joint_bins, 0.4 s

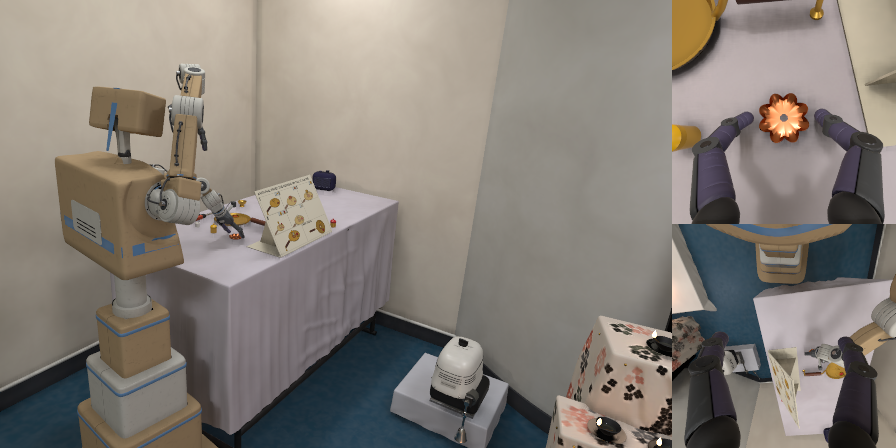R joints 160 -18 -131 49 16 105 157, 283 34 1421, 0 0 -100, 0 100 0, 126, tips 0 -74 146, 0 74 147. L joints 73 19 -85 54 -46 -33 -155, 633 241 938, 58 5 -81, 9 -100 0, 72, tips 0 44 146, 0 -44 146. Torso joints 600. Base. Camera -725 -1488 1765, 73 60 -33, 66 -75 6

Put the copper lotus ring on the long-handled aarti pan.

128 128 128 128 128 128 128 255 128 128 128 128 128 128 125 126 125 123 135 130 125 144 128 128 128 128 128 128 128 128 128 128
